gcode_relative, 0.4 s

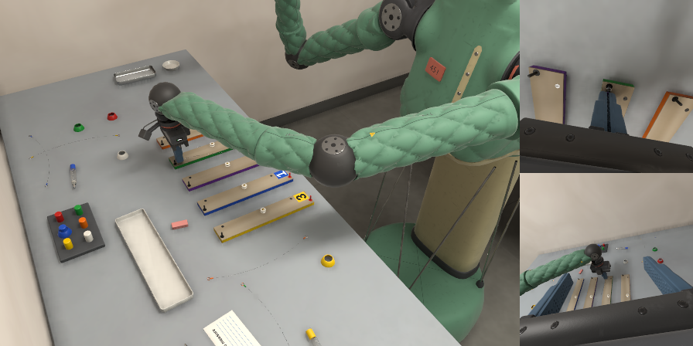R 494 -539 1250, 92 18 -35, 16 -98 -10, 110. L 783 -383 853, -5 1 -100, -7 -100 -1, 1. Base. Camera 1143 674 1765, -39 -64 -67, -85 52 -1

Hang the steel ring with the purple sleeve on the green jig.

T2 G91 G1 X0.0 Y-0.5 Z-7.3 A0.0 B0.0 C0.0 S0.0
